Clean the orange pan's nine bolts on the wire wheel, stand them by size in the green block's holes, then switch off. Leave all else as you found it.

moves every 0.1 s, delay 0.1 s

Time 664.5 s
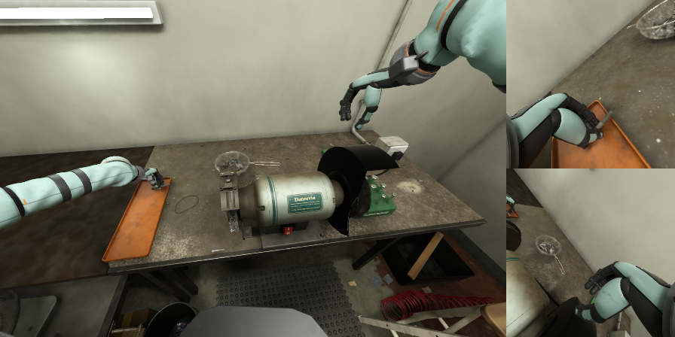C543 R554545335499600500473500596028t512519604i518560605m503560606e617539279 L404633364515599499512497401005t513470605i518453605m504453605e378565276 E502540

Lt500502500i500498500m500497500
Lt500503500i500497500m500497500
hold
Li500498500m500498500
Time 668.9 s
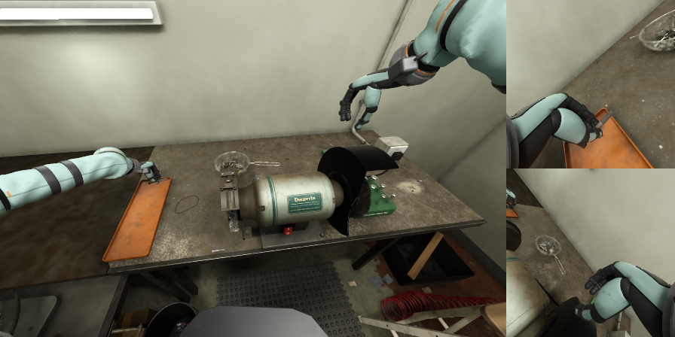C543 R555546335499600500473500596028t512519604i518560605m503560606e617539279 L404625364515599499512497401003t513468605i517453605m504453604e377559275 E502540

hold
hold
hold
hold
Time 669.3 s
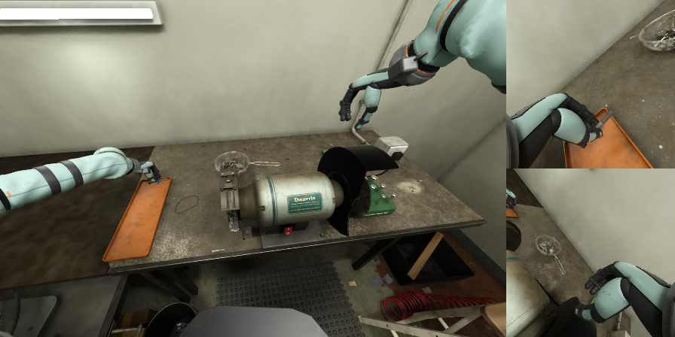C543 R555546335499600500473500596028t512519604i518560605m503560606e617539279 L404625364515599499512497401003t513468605i517453605m504453604e377559275 E502540

hold
hold
B499499504
B495496517
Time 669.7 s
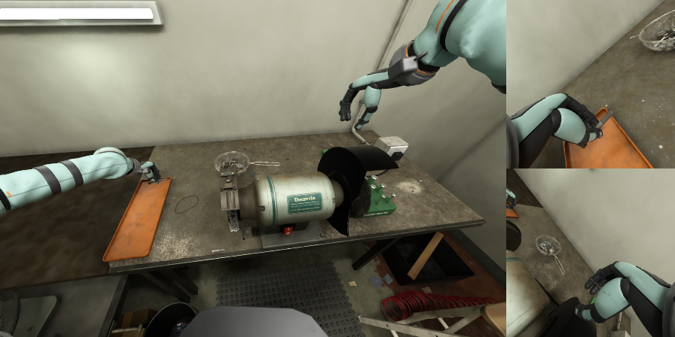C543 R555546335499600500473500596028t512519604i518560605m503560606e617539279 L404625364515599499512497401003t513468605i517453605m504453604e377559275 E502540

B490493535
B487490547
B487490547
B489493536
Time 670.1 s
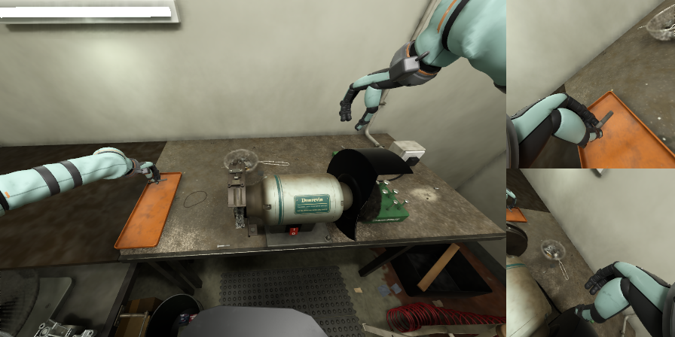C544 R553546334499600500471500596028t512519604i518560605m503560606e617539278 L402625360515599499514497401003t513468605i517453605m504453604e376559269 E502540

Lt502485495m500504499 B495497518
L500504504499500500500
hold
L499500498
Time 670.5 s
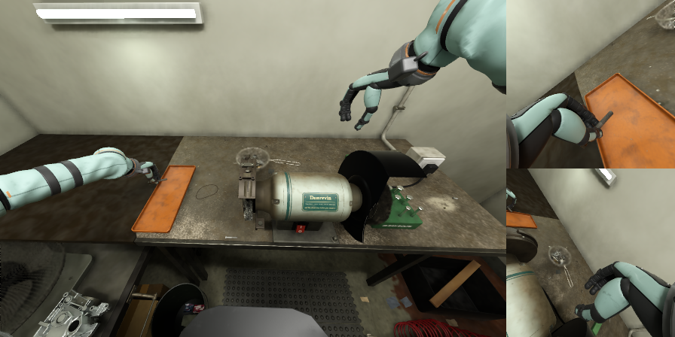C543 R555546337499600500474500596028t512519604i518560605m503560606e617539280 L404625367515599499512497401003t513468605i517453605m504452605e376560278 E502540

hold
hold
hold
hold
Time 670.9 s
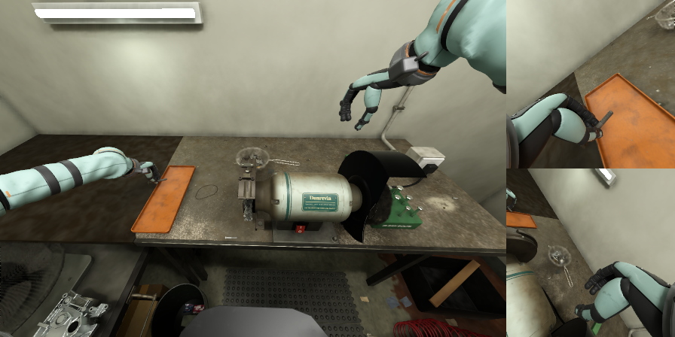C543 R555546336499600500474500596028t512519604i518560605m503560606e617539279 L404625366515599499512497401003t513468605i517453605m504452605e376559277 E502540

hold
hold
hold
hold
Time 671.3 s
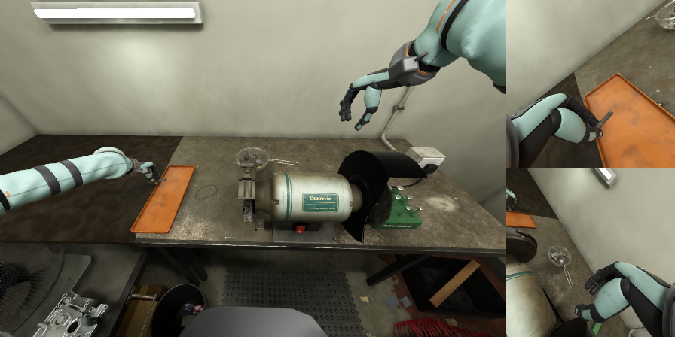C543 R553541337499600500473500596028t512519604i518560605m503560606e616535280 L403620366515599499512497401003t513468605i517453605m504452605e375555277 E502540

hold
hold
hold
hold
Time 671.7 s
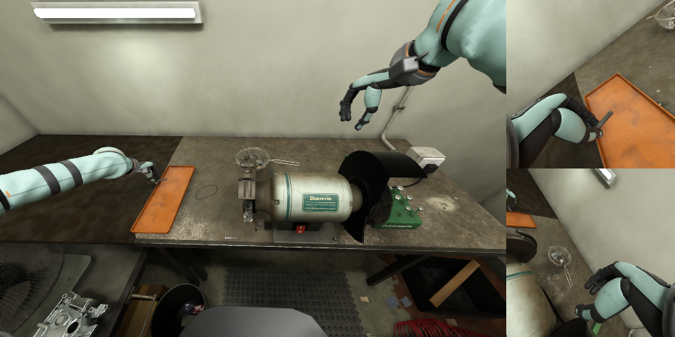C543 R553541337499600500473500596028t512519604i518560605m503560606e616535280 L403620366515599499512497401003t513468605i517453605m504452605e375555277 E502540

hold
hold
L506500495502500502500
L513499490504500505500
